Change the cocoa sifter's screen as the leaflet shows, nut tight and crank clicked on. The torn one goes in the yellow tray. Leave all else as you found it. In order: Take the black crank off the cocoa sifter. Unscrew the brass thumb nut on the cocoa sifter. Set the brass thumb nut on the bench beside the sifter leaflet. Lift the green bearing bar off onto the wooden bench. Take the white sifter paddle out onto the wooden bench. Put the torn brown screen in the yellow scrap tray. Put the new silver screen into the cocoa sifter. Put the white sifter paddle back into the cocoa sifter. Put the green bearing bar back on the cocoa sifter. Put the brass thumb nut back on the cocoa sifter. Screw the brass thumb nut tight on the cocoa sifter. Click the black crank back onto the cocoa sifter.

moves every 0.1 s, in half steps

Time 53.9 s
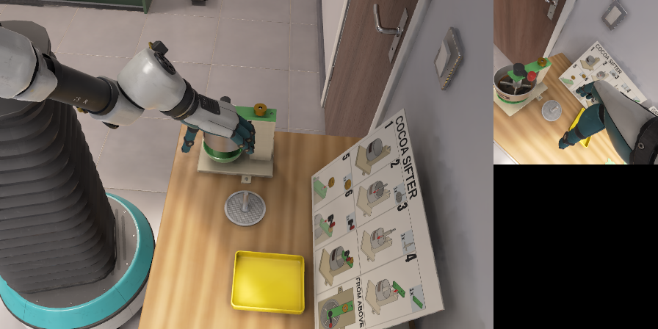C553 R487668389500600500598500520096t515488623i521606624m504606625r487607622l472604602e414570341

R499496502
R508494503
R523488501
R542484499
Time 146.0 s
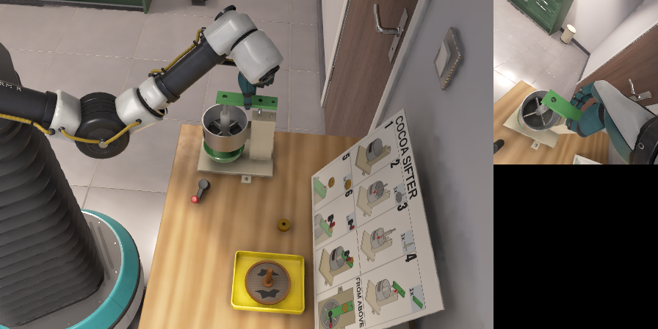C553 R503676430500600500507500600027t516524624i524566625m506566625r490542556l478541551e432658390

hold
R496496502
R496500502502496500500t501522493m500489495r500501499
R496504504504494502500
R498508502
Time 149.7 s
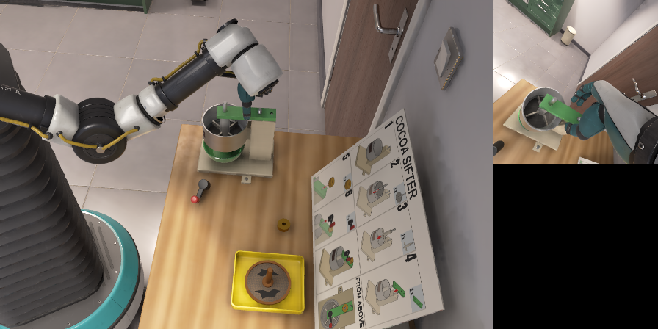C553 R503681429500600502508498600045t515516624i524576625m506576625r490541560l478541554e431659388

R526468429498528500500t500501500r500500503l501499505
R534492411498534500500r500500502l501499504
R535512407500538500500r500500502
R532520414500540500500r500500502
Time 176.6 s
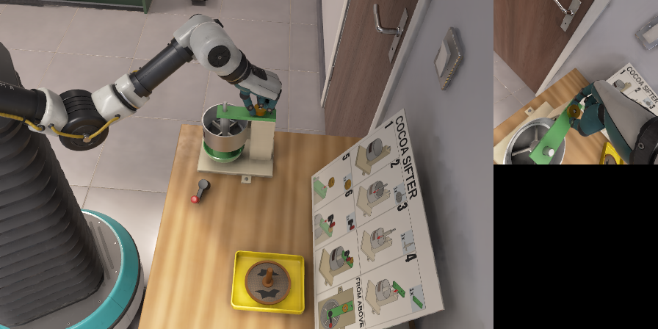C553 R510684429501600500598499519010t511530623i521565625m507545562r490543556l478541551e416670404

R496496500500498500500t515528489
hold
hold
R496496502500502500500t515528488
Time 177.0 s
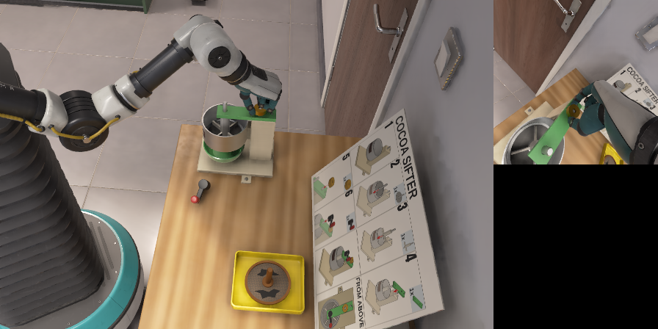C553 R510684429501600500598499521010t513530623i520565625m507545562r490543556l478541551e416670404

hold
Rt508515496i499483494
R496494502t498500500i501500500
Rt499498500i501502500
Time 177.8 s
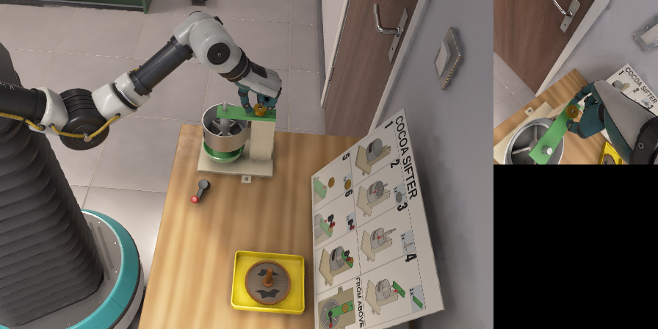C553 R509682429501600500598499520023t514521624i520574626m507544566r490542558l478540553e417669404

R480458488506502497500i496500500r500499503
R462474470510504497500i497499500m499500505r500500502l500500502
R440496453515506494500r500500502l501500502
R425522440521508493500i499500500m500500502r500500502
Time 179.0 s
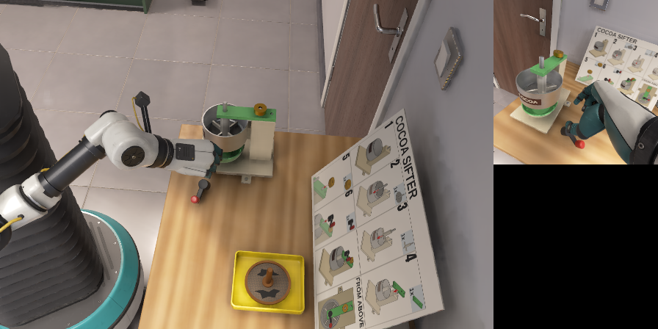C553 R478703404518589542598482497025t514519624i515574625m506543574r490540566l478539559e375690355

R489568493511504495500
R496544498508504497500
R498522502
R500504502
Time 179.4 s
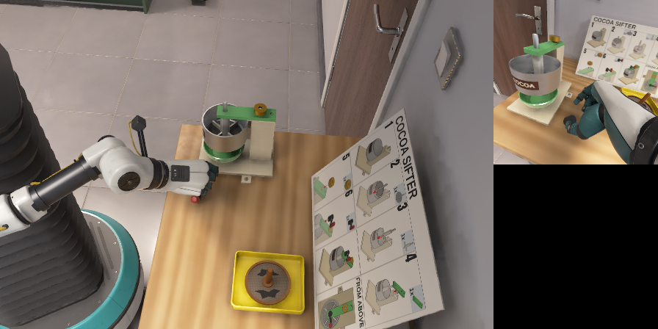C553 R477713403521586547598480493025t514519624i515574625m506543574r490540566l478539559e369690353

hold
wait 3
R502496504
R504498504
hold
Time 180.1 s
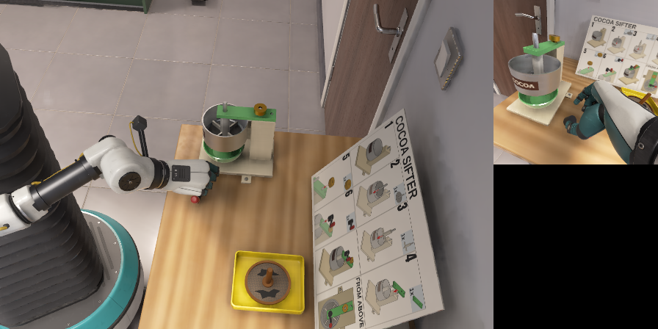C553 R478713403521586547598480493025t514519624i515574625m506543574r490540566l478539559e369690353

hold
R500496502
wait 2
Rt501498501i500503501m500500503
Rt500489502i502513502m499503518
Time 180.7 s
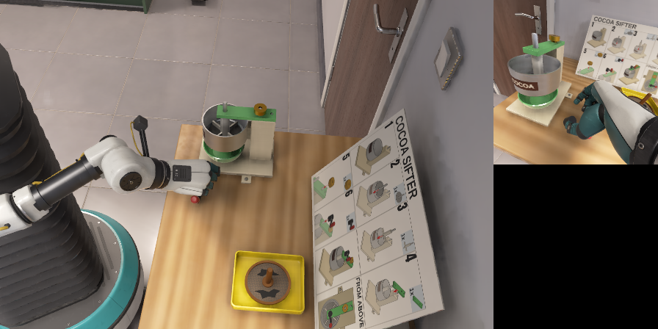C553 R478713403521586547598480493027t515518624i515577626m506543576r490540566l478539559e370690353

Rt500479502i505521501m498522541
Rt500474499i506526498m499545544
Rt501480497i506518497m501554531
Rm502540509
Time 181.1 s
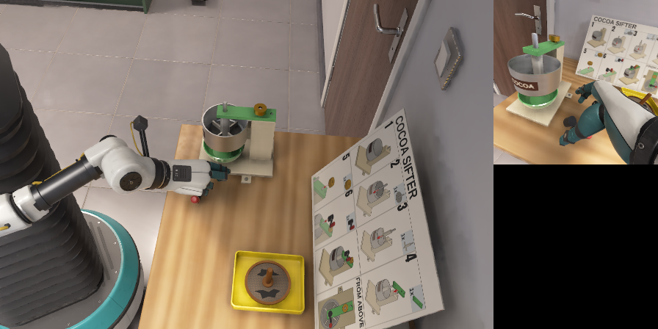C553 R478713403521586547598480493093t515491624i522605625m506592626r490540566l478539559e370690353

Ri502503499m501522501
hold
hold
hold
R498510502498498500500t500506501i500497500m500497499
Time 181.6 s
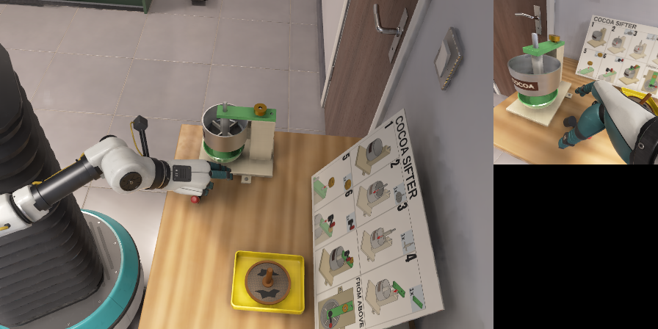C553 R478713403521586547598480493096t515488623i523604625m506606626r490540566l478539559e370690353

R498522500t500516501i500488500m500488499
R498534500500498498500m500488500
R498536502500498498500t499512500i501493499m500487500
R498534502t499513500i501491499m500487500
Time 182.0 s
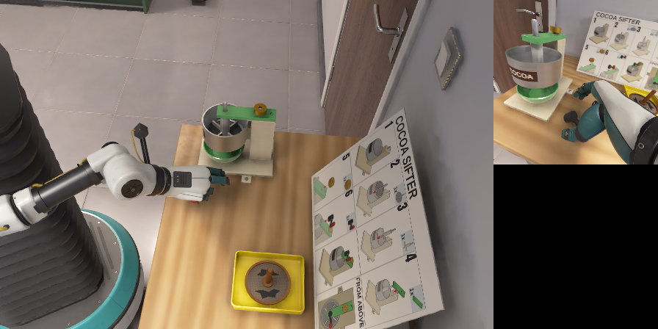C553 R478720403521586546598479495073t515504624i523592625m506593625r490540566l478539559e368690354

R500526502t500515500i500488500m500488500
R500516502i500488500m500488500
Rt500503500i500495500m500494500
R498498502t500502500i500495500m500495500
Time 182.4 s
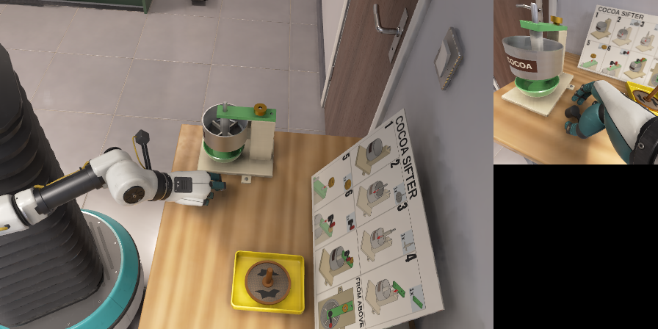C553 R478724403520586546598479495046t515518624i524579625m506578625r490540566l478539559e368691355

Rt500500499i500499500m500499500
Rt501511498i499494499m500495499r500500499l501501499
Rt500506500i500497500m500497500r500501500l501500500
Rt500502501i500496500m500496500r500500501
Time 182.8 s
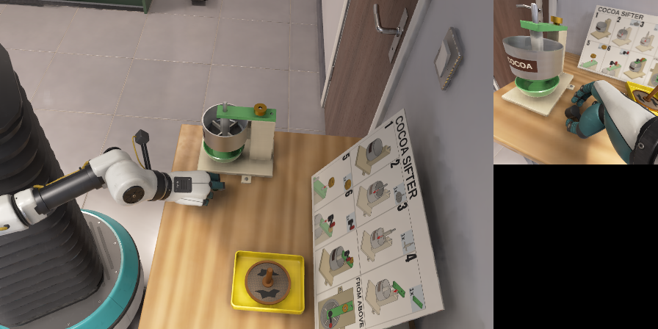C553 R477724403521586546598479495035t516524623i523574625m506574625r490540565l479539559e368691355

Rt499507501i501490501m500489501r500500501l500500501
Rt500509500i500489500m500489500
Rt500511500i500487500m500488500
Rt500504499i499497499m500498499r500500499
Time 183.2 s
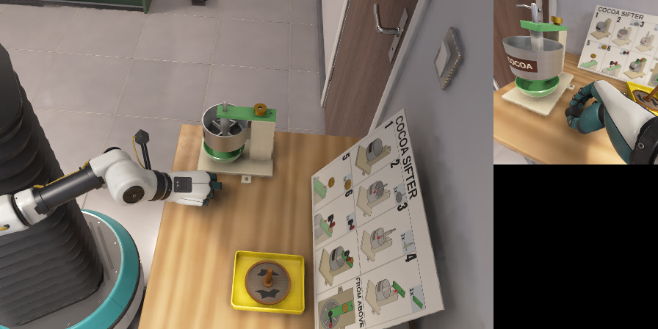C553 R477724403521586546598479495018t515531625i524564626m506563625r490540566l479539560e368691355

Rt501510497i499495498m500498498r500500497l500500498
Rt502516494i498493497m500496497
Rm500494498r500500497l501500497
R500488502t502515495i499490497m500493498r500500497
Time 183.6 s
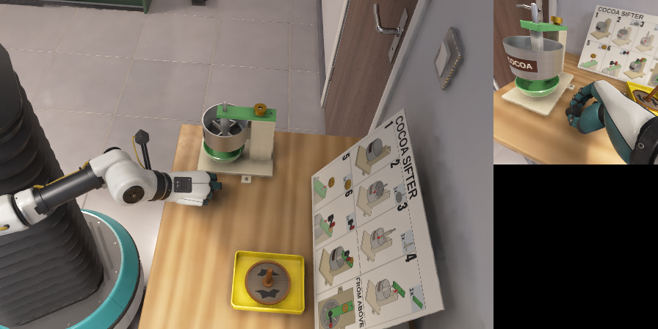C553 R477724403521586546598479495015t515533623i524564625m506563624r490540563l479539558e368691355

R500472502l501501497
R500450502496498500500t501510497i499491498m500495498r500500497
R500428504490494503500t501511497i498492498r500500497l500500498
R503408508484490504500l500500498
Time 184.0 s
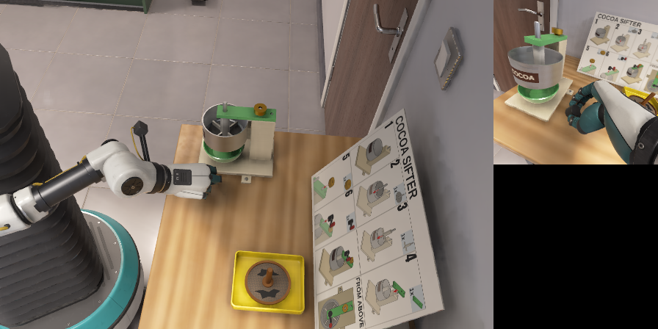C553 R478715403519588544598480497015t515533624i524563626m506562625r491540560l479540554e370690354

R506394513479486507500t501513496m500495498r499501497l500500498
R509386521475484507500t502515495i499491497m500494498l500501498
R514388531471482509500t502517494i499490496m500493497
R519394542469482510500r500501499l500501499
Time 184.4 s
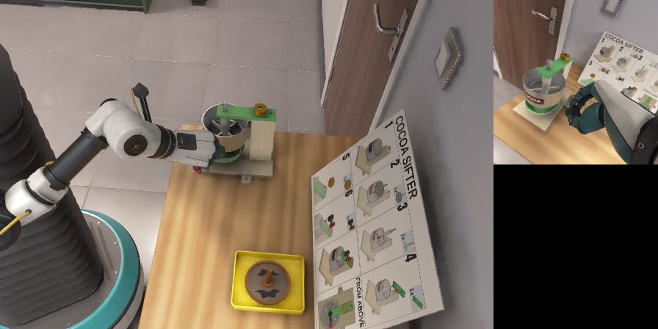C553 R479695406512594531598485510015t515533624i524563625m506562625r490541557l479541552e384690360

R525400556467480510500t502517494i498490497r500502499l500501499
R528408569469480508500
R534420581471480507500
R534438583475484507500t502514496i498491498m500494498
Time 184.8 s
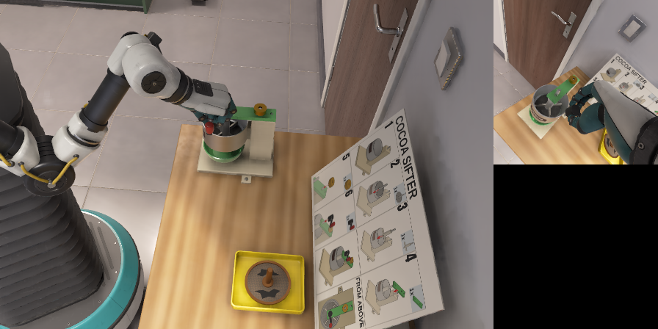C553 R484677417504599511597493525015t515533624i524563625m506562624r490542556l478542551e402684391

R531456577479488507500t502511497i498493498m500496499
R523482560486492504500
R512504537492496501500
R506512517
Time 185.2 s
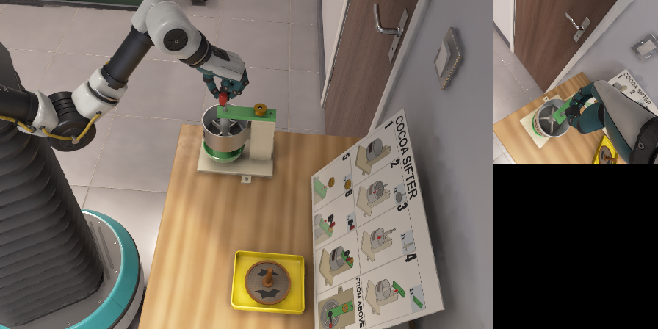C553 R489672429500600501595500532016t515532624i524564626m506562625r490542556l478542551e408675408

R499508506
R498500502
hold
hold
hold
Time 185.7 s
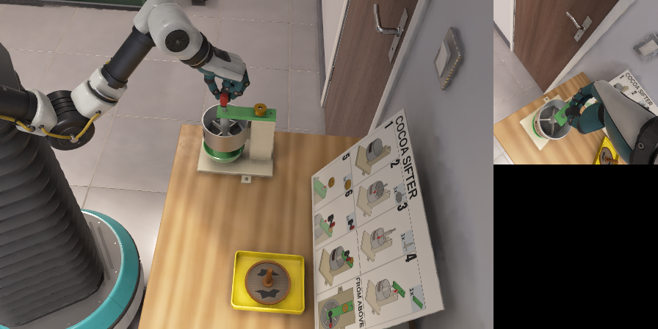C553 R490674430500600500595500532016t515532624i524564625m506562625r490542556l478542551e407675408

hold
R494496501
hold
R496496500
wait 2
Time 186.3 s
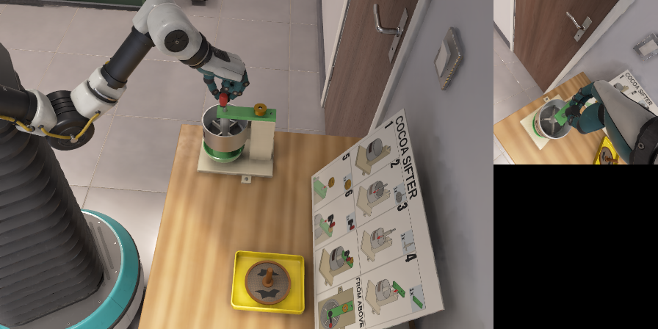C553 R490674430500600500595500532016t515532624i524564625m506562625r490542556l478542551e407675408

R496498500500500498500t502518494i498489497m499492497
R494502499501500494500t502522492i498487496m499491496
R492508499501500492500t502523491i498486495m500490495
R494510499i498486495
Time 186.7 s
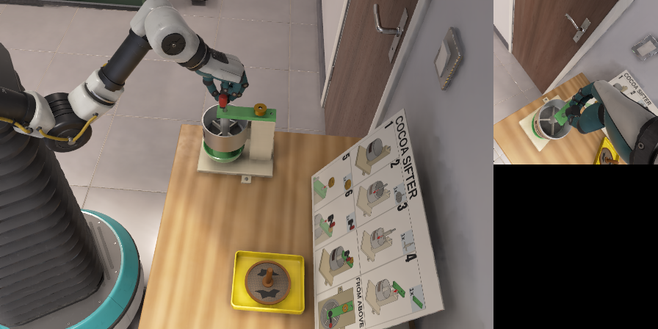C553 R489675430503600501595496532014t515533624i524563625m506561625r490542556l478542551e405677408

R496510500m500490496
R498508502
R498508502
R498508502
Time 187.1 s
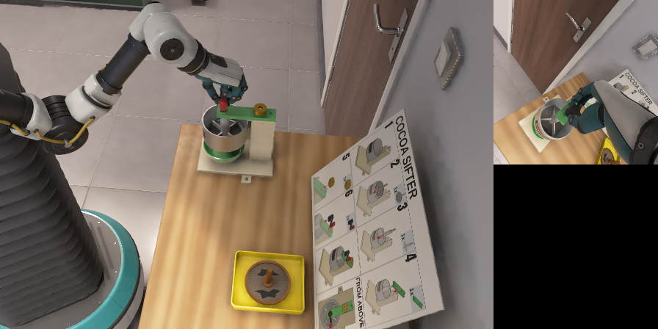C553 R489677430504600501595496532014t515533624i525563625m506561625r490542556l478542551e404678407

R496510500
R496510500
R496510500
R498508502
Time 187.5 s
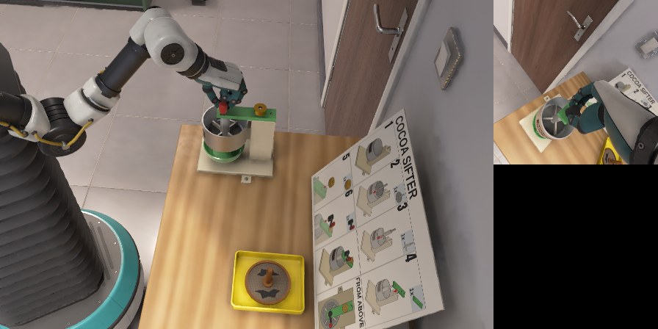C553 R489680430504600501595496532014t515533624i525563625m506561625r490542556l478542551e402679407

R498508500
R498508500
R496512500t503524491i497485495m500489495
R496516500t504527489i497484494m499487494
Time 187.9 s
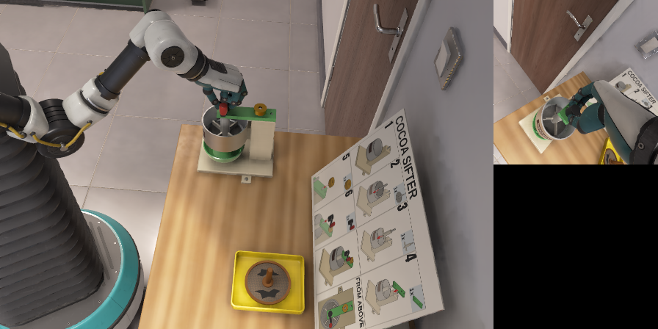C553 R489681430505600501595495532014t515533624i525563625m506561625r490542556l478542551e402679406

R496520500t504530486i496482493m499486493
R498524500t505532485i496481493m499485493
R498528500t505531486
R498532500t504532485i497482493
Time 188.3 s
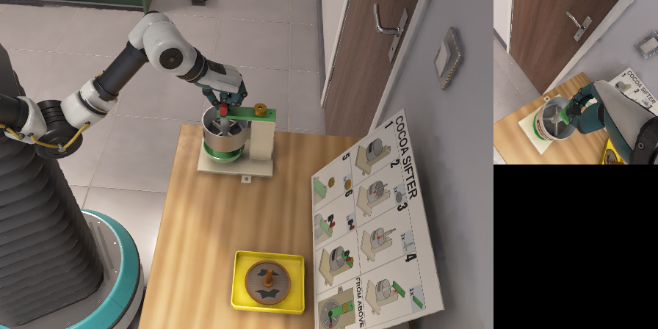C553 R489682430506600502595494532013t515534623i524563625m505561624r490542556l478542551e401680406

R498534502
R498534502
R498528502
R498520502
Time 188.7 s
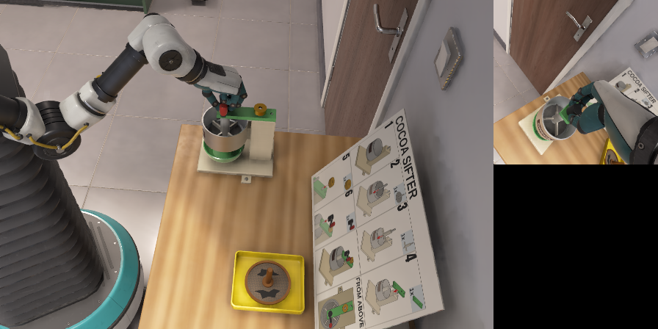C553 R489682430506600502595493532012t515535623i525562625m504561624r490542556l478542551e401680405

R498516502
R498512502
R498506502
R498502502
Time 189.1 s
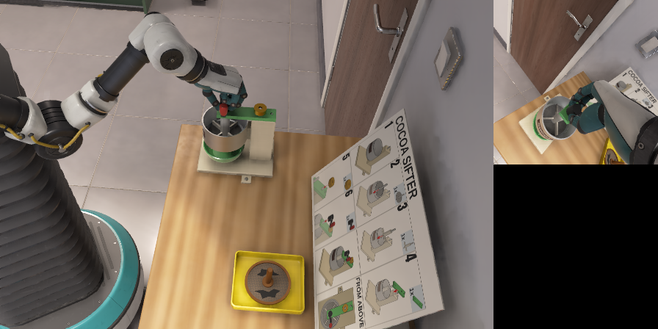C553 R489682430505600501595495532012t515535623i525562625m504561624r490542556l478542551e401680406

R498500502
hold
hold
hold
R496498500
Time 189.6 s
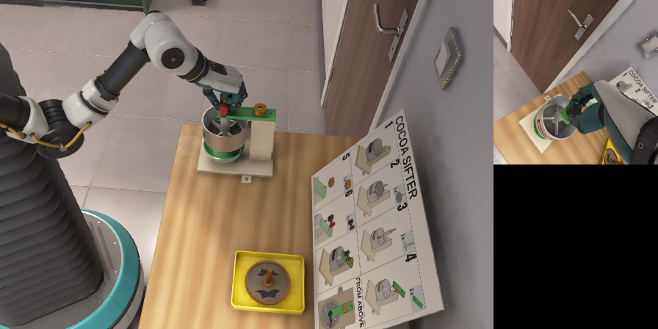C553 R489682430504600501595495532012t515535623i525562625m504561624r490542556l478542551e401680406

R496494500
R498492500
R498488502t503524491i496487496m501489496r500501499l500500499
R496488502t503522492i497488496m501490496
